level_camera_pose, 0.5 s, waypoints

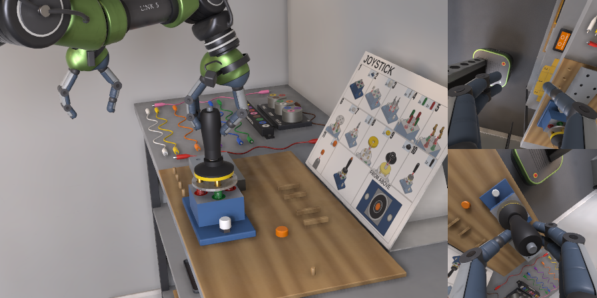R -43 387 1090, -26 96 8, -93 -27 24, 32, tips 0 -25 145, 12 25 146, -12 25 146. L -313 400 1272, -6 100 -3, 91 7 40, 68, tips 0 43 145, 12 -42 146, -12 -42 147. Base. Camera 601, -2 37 93, 100 6 0
R489597523474596508407473524032t500500500i500500500m500500500 L422600568494600497591507540068t500500500i500500500m500500500 B500500500

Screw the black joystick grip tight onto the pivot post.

R489597522484595525446470579018t500512496i500489497m500489497 Lm500499500
